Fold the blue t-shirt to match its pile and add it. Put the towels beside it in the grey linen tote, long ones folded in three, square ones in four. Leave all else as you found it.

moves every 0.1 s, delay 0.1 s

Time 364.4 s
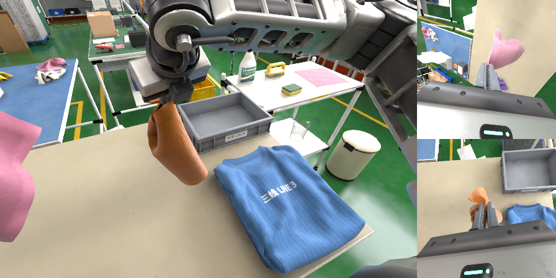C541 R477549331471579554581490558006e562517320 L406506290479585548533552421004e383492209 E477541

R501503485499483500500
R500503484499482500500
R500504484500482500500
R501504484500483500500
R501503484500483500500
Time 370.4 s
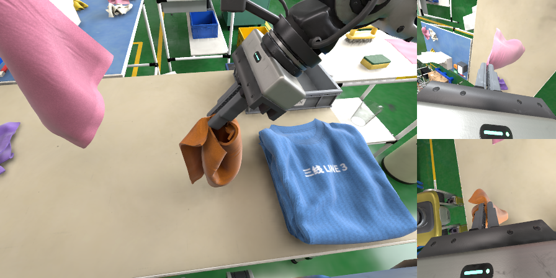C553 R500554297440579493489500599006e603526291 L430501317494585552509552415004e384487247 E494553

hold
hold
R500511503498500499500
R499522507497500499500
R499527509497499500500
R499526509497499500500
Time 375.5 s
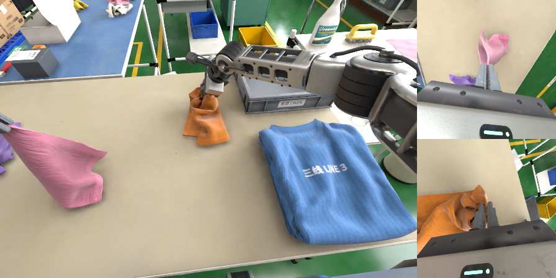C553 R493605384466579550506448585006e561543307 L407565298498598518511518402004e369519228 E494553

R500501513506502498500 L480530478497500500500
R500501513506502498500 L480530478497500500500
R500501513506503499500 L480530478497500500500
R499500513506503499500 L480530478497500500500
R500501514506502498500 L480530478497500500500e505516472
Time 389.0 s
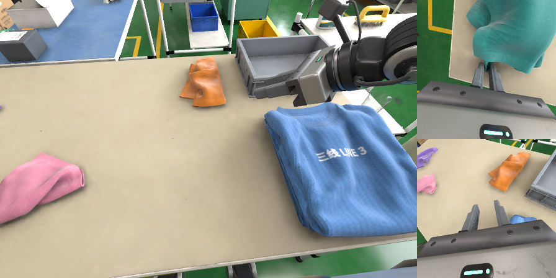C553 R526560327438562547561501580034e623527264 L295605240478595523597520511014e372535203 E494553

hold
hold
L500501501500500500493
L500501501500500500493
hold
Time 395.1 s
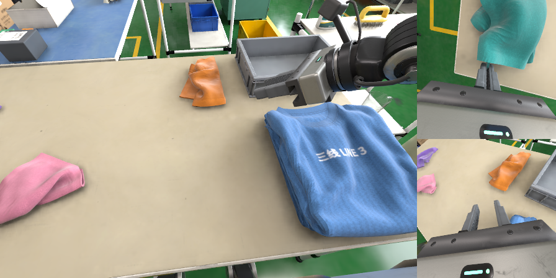C553 R526560327438562547561501580034e623527264 L296595240478595523597520511004e374533198 E494553

L507467506499504503500
L509464507499505504500e505498487
L509465507499505504500e504500490
L509465507499505504500
L509465508499505503500
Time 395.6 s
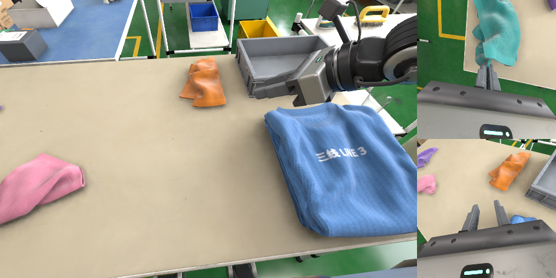C553 R526561327438562547561501580034e623527264 L301577243473594523596527502004e376532192 E494553

L509465508499505503500
L509466508499506504500
L510466507499506504500
L510465507499506504500e499500502
L511463509499507506500
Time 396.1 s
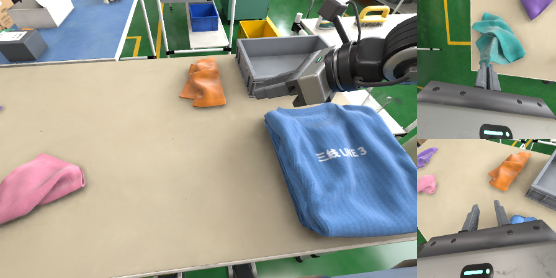C553 R526561327438562547561501580034e623527264 L306558247469592524594534492004e376530191 E494553

L512462510498508508500
L513461509498508509500
L513460510498509509500
L513460510498509509500
L513461510498509509500e496496508
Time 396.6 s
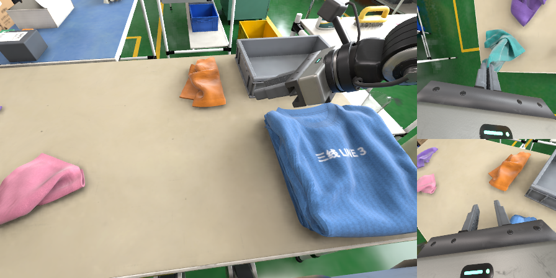C553 R526561327438562547561501580034e623527264 L312537252459587527585548477004e376527192 E494553

L513461510499509509500e496499509
R500500500 L513460510499509509500e495497511
L513460509498509509500e494495514
L513461510498509509500e493495516
L515464511499508510500e495496517
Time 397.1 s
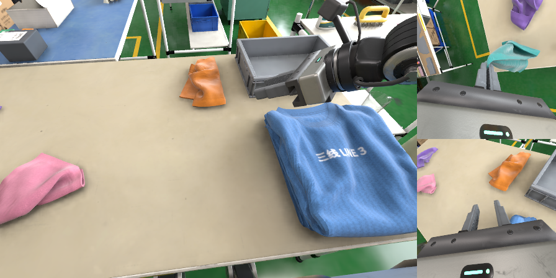C553 R526561327438562547561501580034e623527264 L319516257449580532571560462004e373525199 E494553

L516466511499506510500e496495517
L517467511499505510500
L517469511499505510500
L514475509500504508500
L510481507500503506500
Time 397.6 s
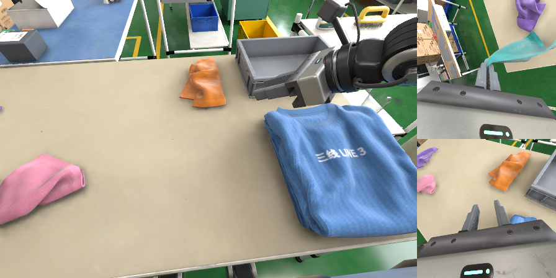C553 R526561327438562547561501580034e623527264 L328500263439571536555570455004e371523207 E494553

L508484505500503505500
Re500500501 L508485505499503504500e499495510
L508485505499503504500
L507487505500502504500
L507487505500502504500
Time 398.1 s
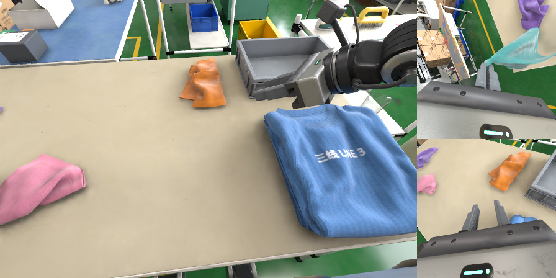C553 R526562327438562547561501580034e623527264 L332492265436566539547574452004e370521213 E494553

L507487504500502504500e500497504
L507486504500502504500
Re500504500 L510481506499503506500e510471472
L515472511500505508500e517455459
Re500504500 L529464518501508509500e521446460
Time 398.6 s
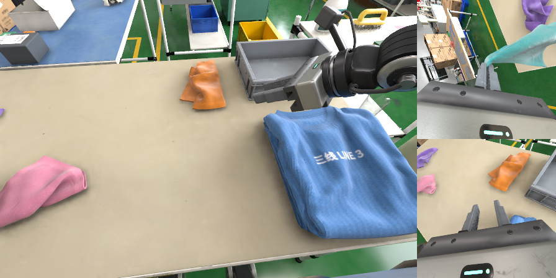C553 R526562326438563547561501579034e623528264 L334489266433563540542576450004e371517208 E494553

L547454532504512509500e523436469
L559460540505514506500e520445482
L554478535505513502500e511470497
L539490525506511499500e505487501
L535492521506510499500
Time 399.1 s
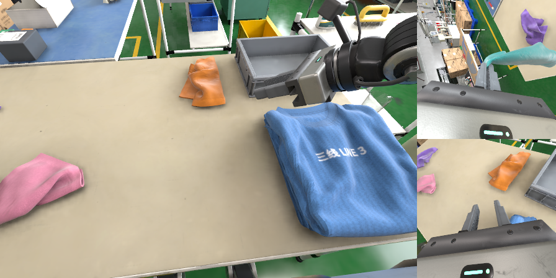C553 R526561327438562547561501580034e623526264 L356474280438554556527582450004e379497201 E494553

L537490521506510500500
L538490522506510499500
L537491522506509499500
L536491521505509499500
L537490521505509500500
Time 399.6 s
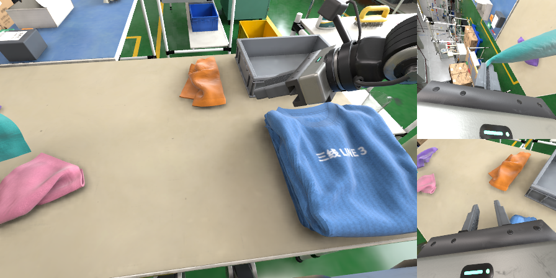C553 R526560327438562547561501579034e623526264 L376469292449549571520587455004e382489202 E494553

L537490521505509499500
L538493520504509499500
L538496518502509499500
L539499516501509499500
L539499516501509498500
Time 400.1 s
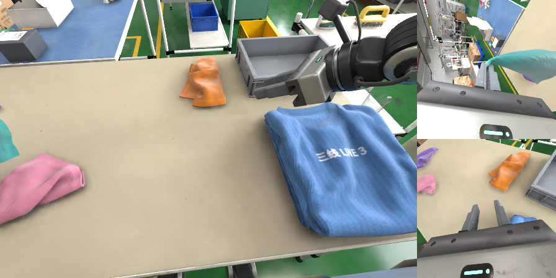C553 R526560327438562547561501579034e623526264 L396466302462545581514589457004e387480205 E494553

L539499516501509498500e505488513
L539499516501509499500e506488515
L539499516501509499500e509487513
L540499516500509499500e512485512
L540498516500509498500e512485512
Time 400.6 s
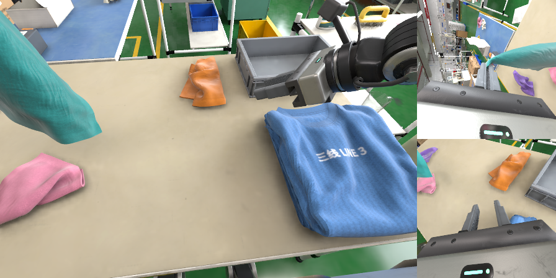C553 R526561327438562547561501579034e623526264 L417466311476545586509589456004e392473212 E494553

L539499516501508498500e513486513
L539499516501508499500
L539499515501509499500e511489517
L526499510e505494514
L510500504500503499500
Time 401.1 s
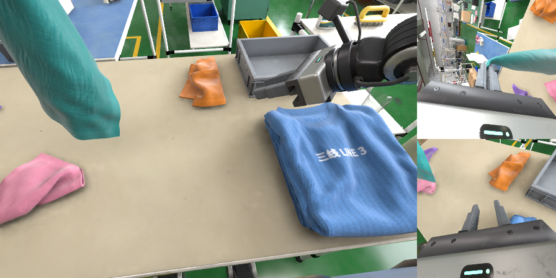C553 R526561327438562547561501580034e623526264 L436465318489545589505589455004e397466219 E494553

hold
hold
hold
hold
L500499500
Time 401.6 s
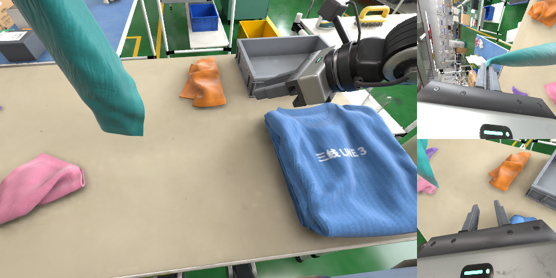C553 R526561327438562547561501580034e623526264 L436465319490545589505589455004e397467220 E494553

hold
L500499500
hold
hold
hold
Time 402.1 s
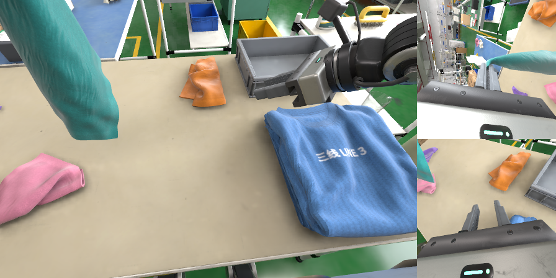C553 R526561327438562547561501580034e623526264 L436465319490545589505589455004e397467220 E494553

hold
hold
hold
hold
hold
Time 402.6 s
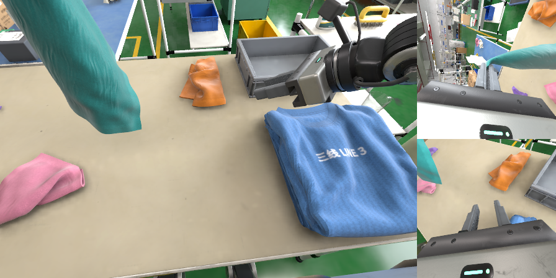C553 R526561327438562547561501580034e623526264 L436465319490545589505589455004e397467220 E494553

hold
hold
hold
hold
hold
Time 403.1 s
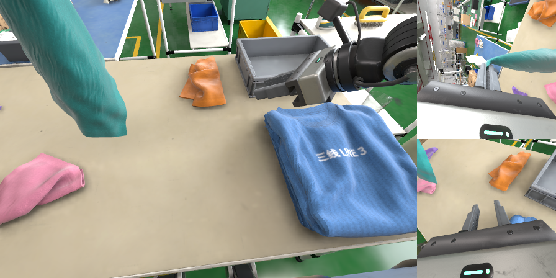C553 R526561327438562547561501580034e623526264 L436465319490545589505589455004e397467220 E494553

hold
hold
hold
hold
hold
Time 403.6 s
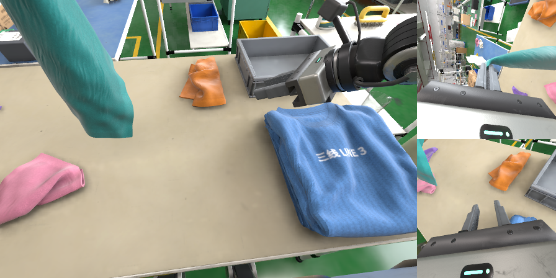C553 R526561327438562547561501580034e623526264 L436465319490545589505589455004e397467220 E494553

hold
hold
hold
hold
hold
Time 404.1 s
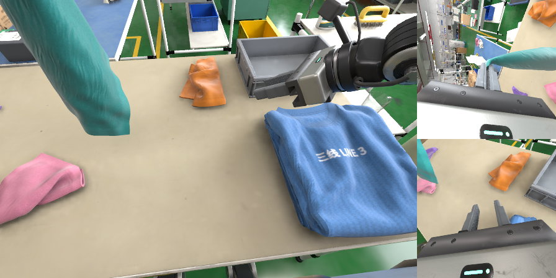C553 R526561327438562547561501580034e623526264 L436465319490545589505589455004e397467220 E494553

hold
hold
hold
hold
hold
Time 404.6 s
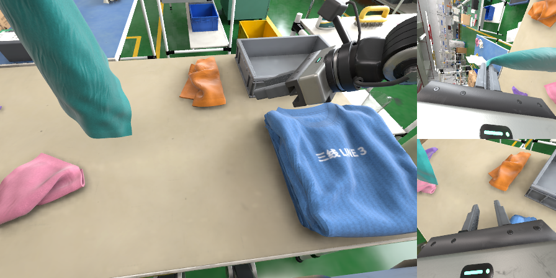C553 R526561327438562547561501580034e623526264 L436465319490545589505589455004e397467220 E494553

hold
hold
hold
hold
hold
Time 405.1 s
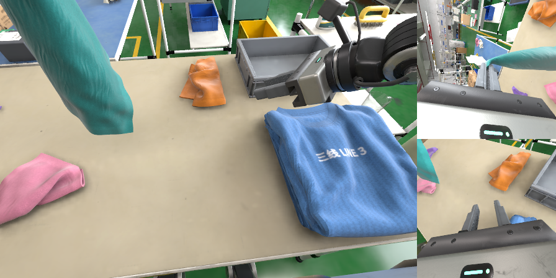C553 R526561327438562547561501580034e623526264 L436465319490545589505589455004e397467220 E494553

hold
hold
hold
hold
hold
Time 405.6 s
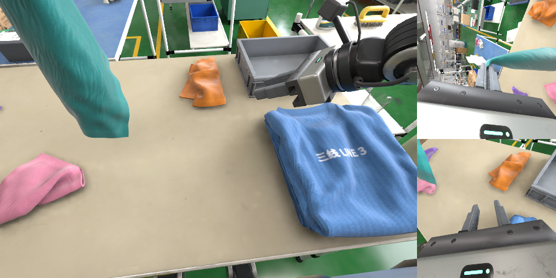C553 R526561327438562547561501580034e623526264 L436465319490545589505589455004e397467220 E494553

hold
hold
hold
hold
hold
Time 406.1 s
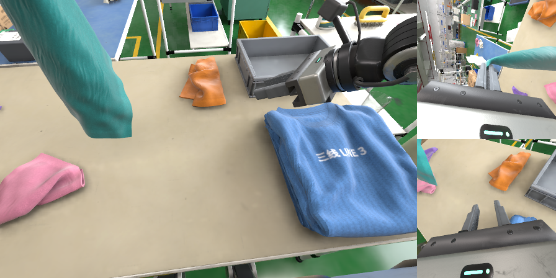C553 R526561327438562547561501580034e623526264 L436465319490545589505589455004e397467220 E494553

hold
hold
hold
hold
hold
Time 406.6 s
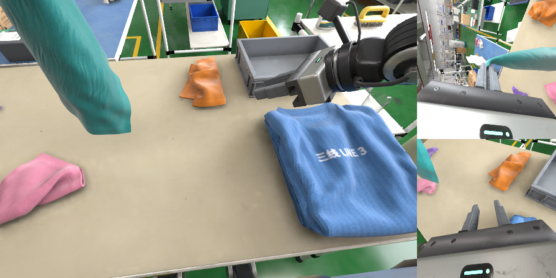C553 R526561327438562547561501580034e623526264 L436465319490545589505589455004e397467220 E494553

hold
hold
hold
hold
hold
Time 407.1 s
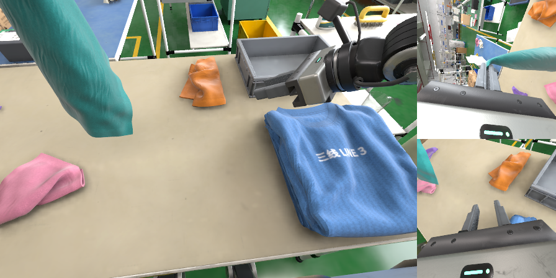C553 R526561327438562547561501580034e623526264 L436465319490545589505589455004e397467220 E494553

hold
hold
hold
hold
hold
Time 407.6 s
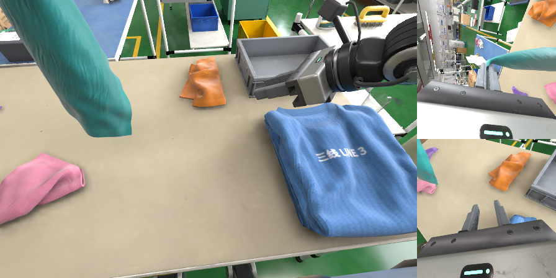C553 R526561327438562547561501580034e623526264 L436465319490545589505589455004e397467220 E494553

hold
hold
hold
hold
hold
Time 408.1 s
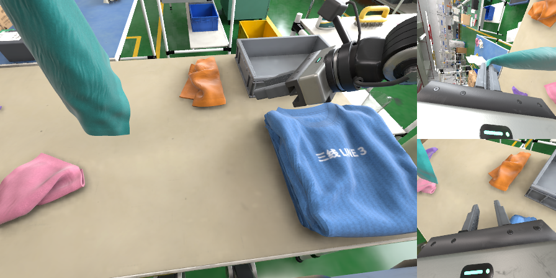C553 R526561327438562547561501580034e623526264 L436465319490545589505589455004e397467220 E494553

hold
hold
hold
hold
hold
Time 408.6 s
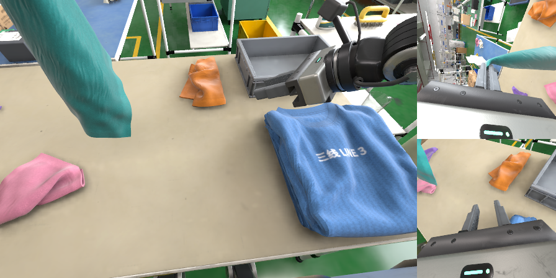C553 R526561327438562547561501580034e623526264 L436465319490545589505589455004e397467220 E494553

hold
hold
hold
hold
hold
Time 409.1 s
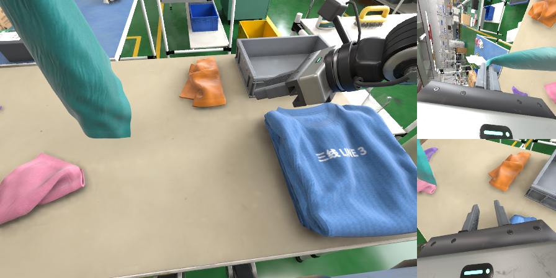C553 R526561327438562547561501580034e623526264 L436465319490545589505589455004e397467220 E494553

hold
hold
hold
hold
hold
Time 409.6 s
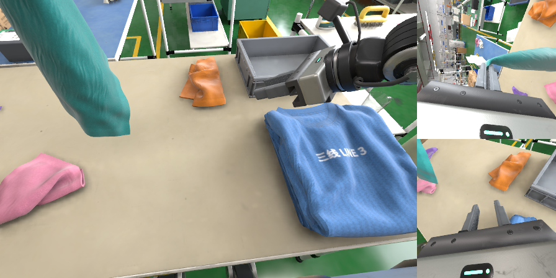C553 R526561327438562547561501580034e623526264 L436465319490545589505589455004e397467220 E494553

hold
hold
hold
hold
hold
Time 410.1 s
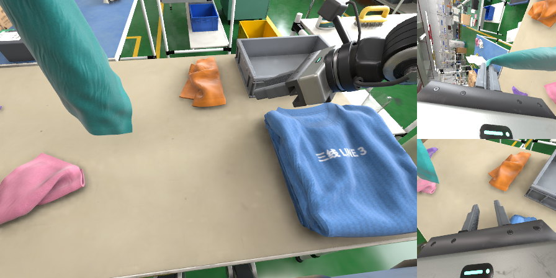C553 R526561327438562547561501580034e623526264 L436465319490545589505589455004e397467220 E494553

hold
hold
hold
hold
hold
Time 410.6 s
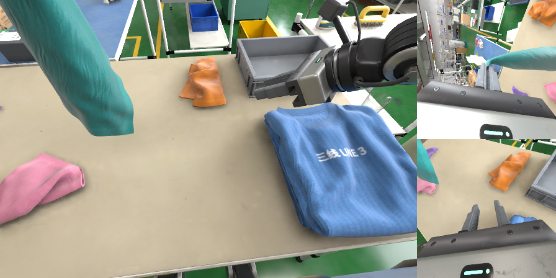C553 R526561327438562547561501580034e623526264 L436465319490545589505589455004e397467220 E494553

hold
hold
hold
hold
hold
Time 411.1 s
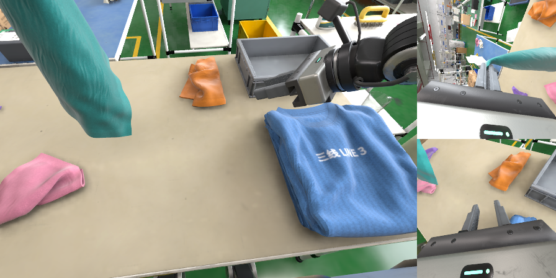C553 R526561327438562547561501580034e623526264 L436465319490545589505589455004e397467220 E494553

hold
R499496499501497502500 L504501502500507500500
R499491499503495504500 L509503505499514501500
R499489499503494505500 L510504507498518501500
R498489499503493505500 L511504507497518501500
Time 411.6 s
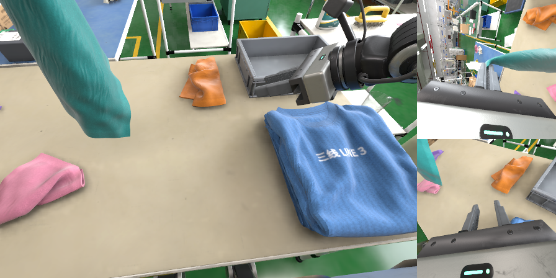C553 R526558326432558545556501583034e624526262 L439466320504546588496589454004e393470222 E494553

R498489500503493505500 L511504506498518500500
R499489500503494505500 L511504506498518500500
R499489499503494505500 L511504506498518501500
R499489499503493505500 L511503506498518501500
R499489499503493505500 L512504506498519501500
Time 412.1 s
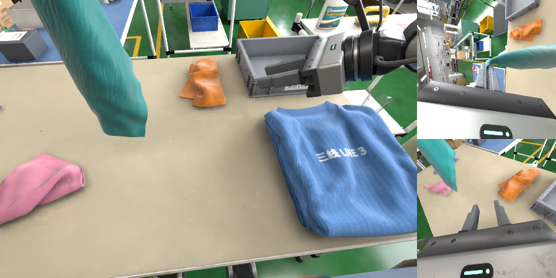C553 R525552326422549539545501589034e624526260 L445468324532550580480586454004e389475230 E494553

R498489499503493505500 L511504506498519501500
R498489499503494505500 L511504506497518500500
R499489499503494505500 L511504506497518500500
R499489499502494505500 L511504505499518501495
R498490499502495505500 L510504504500518501500
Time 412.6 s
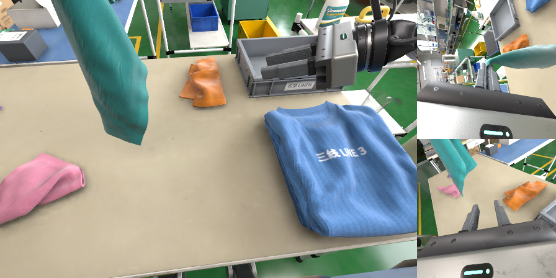C553 R525546325414540532535500594034e625527259 L451470327556554563464584460003e388479240 E494553

R496490497501495504500 L510504503500518501500
R497491497501495504500 L509504503499518501500
R497490498501495504500 L510504503499518501500
R497491498501496505500 L510504503500518501500
R497490498501496505500 L510504503500518502500
